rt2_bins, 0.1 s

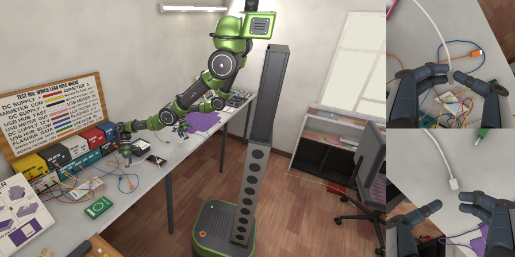R 447 -219 847, 2 -5 -100, 79 -61 4, 27, tips 0 -23 129, 12 21 130, -12 21 130. L 609 277 912, 0 0 -100, -51 86 0, 6, tips 0 13 129, 12 -11 131, -12 -11 131. Base. Camera -78 1079 1757, 28 -82 -50, -94 -33 2

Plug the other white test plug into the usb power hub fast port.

0 132 130 122 128 128 138 200 128 128 128 128 128 128 128 128 128 128 128 128 128 128 128 255 128 128 128 128 128 128 128 128 128 128 128 128
